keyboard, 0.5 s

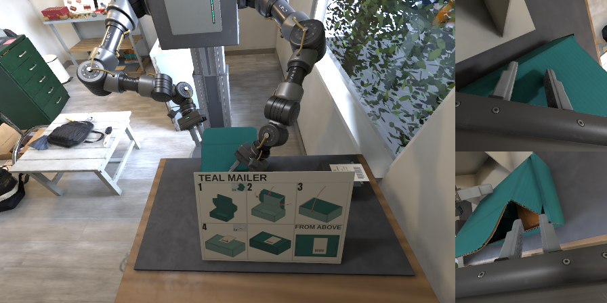R -148 587 586, 33 66 -68, -86 51 8, 24. L -16 618 434, -60 78 -17, -68 -39 62, 40. Base. Camera 731, -5 74 67, 100 7 0

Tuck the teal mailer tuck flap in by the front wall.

R> a8 r9 w5 i11 q3 l17
